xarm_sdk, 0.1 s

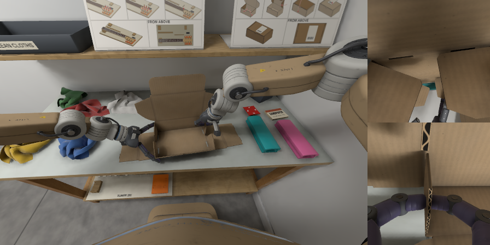R 484 -120 846, 36 11 -93, -12 99 7, 0, tips 0 -9 129, 0 5 130. L 410 97 827, 12 -76 -64, 99 9 9, 126, tips 0 91 134, 0 -87 139. Base. Head -3 49. Camera 104 -2 1309, 66 -3 -75, -5 -100 0
right.set_servo_cartesian([484.0, -120.1, 846.0, 175.6, 21.8, -174.6])
right.set_gripper_position(0)
right.move_thumb(0.0, -9.3, 129.1)
right.move_index(0.0, 5.2, 130.1)
left.set_servo_cartesian([410.1, 96.7, 827.2, 172.3, 50.1, 89.3])
left.set_gripper_position(850)
left.move_thumb(0.0, 90.6, 133.8)
left.move_index(0.0, -87.1, 138.6)
base.move(0.0, 0.0, 0.0)
head.move(-2.9, 48.8)

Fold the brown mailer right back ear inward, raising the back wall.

right.set_servo_cartesian([483.5, -119.5, 842.7, 175.4, 21.6, -174.6])
right.move_thumb(0.0, 0.7, 123.2)
right.move_index(0.0, -8.8, 122.5)
left.set_servo_cartesian([412.3, 95.3, 828.2, 174.9, 50.1, 91.5])
left.move_thumb(0.0, 76.2, 142.5)
left.move_index(0.0, -67.1, 146.1)
base.move(0.0, -0.1, 0.0)
